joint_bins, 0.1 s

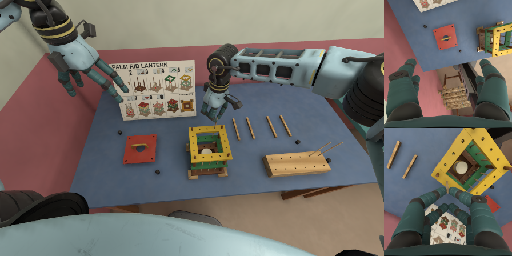R joints 100 9 -111 77 -73 74 98, 492 -4 257, -4 0 -100, -82 57 3, 2, tips 19 -9 131, 19 9 131, -19 8 131, -19 -7 131. L joints 103 76 -78 119 -75 109 -44, 381 311 434, 0 0 -100, 0 -100 0, 112, tips 19 66 131, 19 -66 131, -19 -66 131, -19 66 131. Torso joints 812. Base. Camera 123 14 719, 54 9 -84, 17 -98 0

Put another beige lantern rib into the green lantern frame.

122 126 125 125 125 123 128 0 128 128 128 128 128 128 128 128 128 128 128 128 128 128 128 128 128 128 128 255 128 128 128 128 128 128 128 128 128 128 128 128 128 128 128 128
